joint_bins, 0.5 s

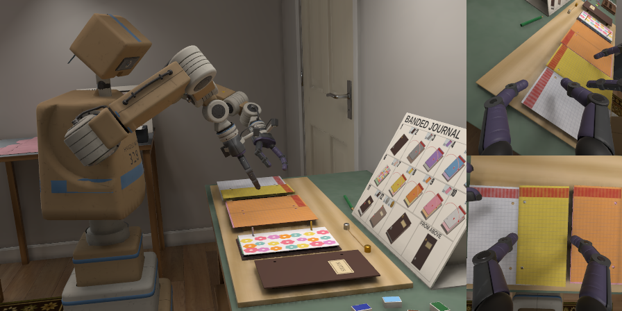R joints 127 -10 -110 93 -68 5 -78, 448 -14 68, 42 0 -91, 1 -100 0, 89, tips 0 -53 146, 0 53 147. L joints 113 35 -126 86 -11 29 -157, 540 114 73, 22 -76 -62, -80 -50 33, 55, tips 0 36 146, 0 -35 146. Torso joints 337. Base. Camera 266 -1430 465, 9 97 -22, 99 -10 -6

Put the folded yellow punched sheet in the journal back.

116 124 121 127 133 117 130 182 128 128 128 128 128 128 128 128 128 128 128 128 128 110 128 128 128 128 128 128 128 128 128 128
